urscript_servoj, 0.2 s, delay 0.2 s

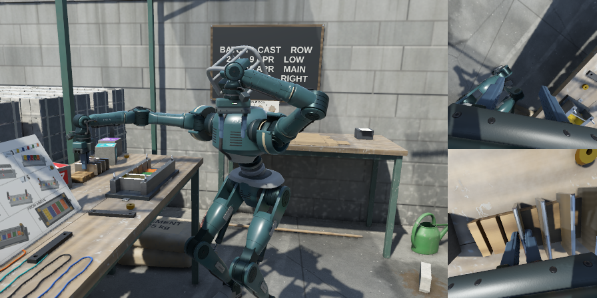R joints 99 53 -101 52 -83 90 57, 549 -490 51, -1 0 -100, -85 -53 1, 12. L joints 136 52 -104 97 -59 109 -81, 401 267 277, 0 0 -100, 79 -62 0, 64. Torso joints 257. Base. Camera 1289 1005 475, -74 -64 -21, -66 75 2
servoj([1.7203, 0.9216, -1.7677, 0.9090, -1.4498, 1.5760, 0.9909]) # right
rq_move(228) # right
servoj([2.3677, 0.9033, -1.8072, 1.6866, -1.0259, 1.9057, -1.4195]) # left
rq_move(107) # left
set_torso([0.257])
set_base([0.000, 0.000, 0.0000])

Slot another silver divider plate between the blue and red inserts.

servoj([1.7351, 0.9224, -1.7657, 0.9108, -1.4519, 1.5915, 0.9920]) # right
rq_move(254) # right
servoj([2.3683, 0.9050, -1.8070, 1.6881, -1.0259, 1.9058, -1.4194]) # left
set_base([0.000, 0.000, 0.0002])
